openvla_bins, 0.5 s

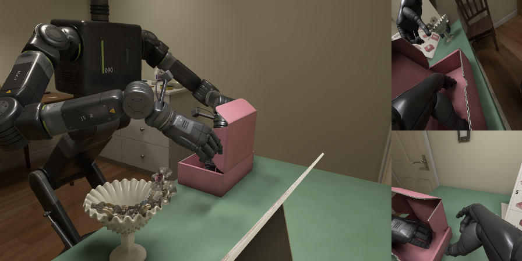R 19 47 795, 24 57 79, 91 15 -39, 53, tips 14 3 126, 18 93 127, 5 51 105, -12 55 109, -25 61 105. L 57 129 1008, -2 96 26, 25 -25 93, 96, tips 15 9 123, 21 -104 125, 4 -104 126, -12 -104 122, -28 -103 103. Base. Camera 1209, 3 -96 -29

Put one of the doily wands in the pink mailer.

128 128 128 128 128 128 190 128 125 127 127 133 126 128 126 117 129 125 110 129 122 102 128 128 128 128 128 128 221 128 128 128 128 128 128 128 128 128 128 128 128 128 128 128 128 128 128
